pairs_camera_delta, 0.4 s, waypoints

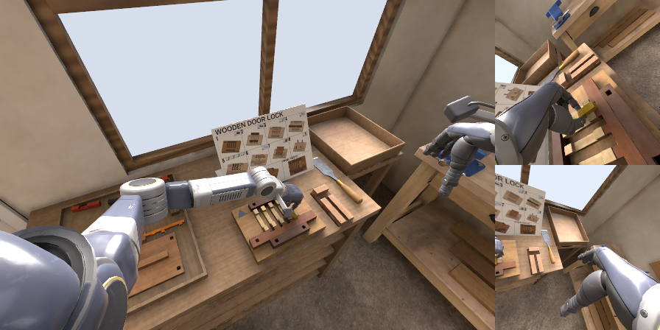R 392 8 442, 0 70 71, 34 -67 66, 96, tips 15 -12 123, 21 106 124, 4 106 125, -13 107 122, -28 104 102. L 154 162 784, 3 69 73, -90 34 -29, 4, tips 15 -34 124, 16 -60 125, 7 -45 63, -10 -43 56, -22 -42 51. Base. Head 20 45. Camera 729, 0 -70 -71

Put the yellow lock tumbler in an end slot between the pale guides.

R: position x=+0 y=+0 z=+0 thumb thumb_x=+0 thumb_y=+0 thumb_z=+0 | L: position x=+0 y=+3 z=+2 grip=-4 thumb thumb_x=+0 thumb_y=-2 thumb_z=+0 index index_x=+1 index_y=+3 index_z=-1 ring ring_x=+0 ring_y=+0 ring_z=+0 little little_x=+0 little_y=+0 little_z=+0 | base forward=+0 left=+0 turn_left=+0.0
